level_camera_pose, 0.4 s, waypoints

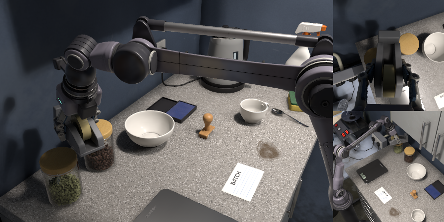R -204 440 629, -25 91 34, 80 -1 60, 58. Camera 636, 0 53 85, 100 0 0
R449610407475591534580499560058

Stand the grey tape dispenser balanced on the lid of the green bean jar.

R438614403471591531572499569048
